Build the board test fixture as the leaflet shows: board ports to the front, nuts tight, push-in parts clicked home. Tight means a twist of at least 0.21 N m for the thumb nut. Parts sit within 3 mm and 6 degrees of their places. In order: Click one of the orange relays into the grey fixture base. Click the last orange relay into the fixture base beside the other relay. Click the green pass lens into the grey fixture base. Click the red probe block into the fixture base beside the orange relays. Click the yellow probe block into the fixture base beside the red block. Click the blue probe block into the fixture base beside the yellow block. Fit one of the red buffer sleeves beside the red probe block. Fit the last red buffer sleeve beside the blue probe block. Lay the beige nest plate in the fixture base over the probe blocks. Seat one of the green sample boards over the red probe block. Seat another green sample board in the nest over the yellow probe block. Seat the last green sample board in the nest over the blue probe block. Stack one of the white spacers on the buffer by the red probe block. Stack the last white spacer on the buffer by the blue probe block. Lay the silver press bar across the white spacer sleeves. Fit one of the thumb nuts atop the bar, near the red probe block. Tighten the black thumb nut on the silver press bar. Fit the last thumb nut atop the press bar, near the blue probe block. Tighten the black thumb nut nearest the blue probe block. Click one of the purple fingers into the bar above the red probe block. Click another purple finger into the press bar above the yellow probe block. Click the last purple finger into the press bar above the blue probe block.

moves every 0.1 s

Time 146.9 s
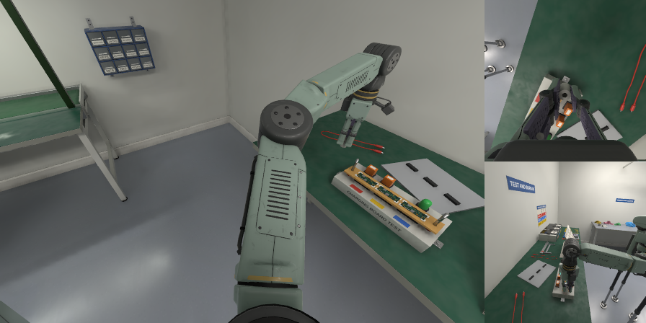C541 R588595385501600500550500586017e519553329 E523541

hold
hold
hold
R506498490500499500500
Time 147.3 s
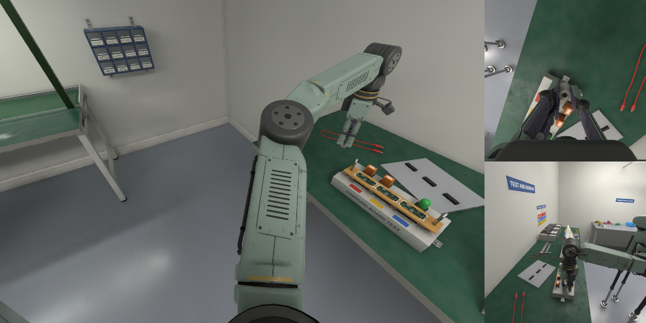C541 R588595385500600500550500586017e519553329 E523541

R513496480500498500500
R517496473500497500500
R517499472500497500500
R512507480
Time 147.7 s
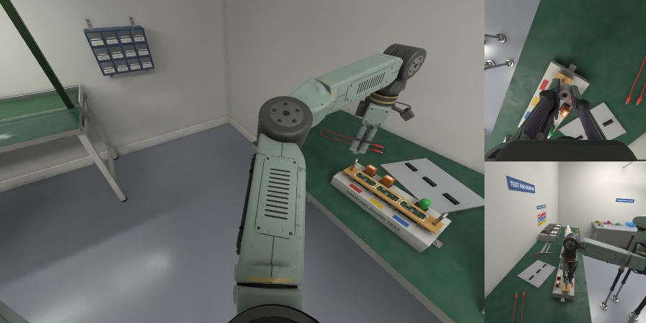C541 R595594374500600501547499588017e518551328 E523541

R506512491
R502510498
hold
hold
hold
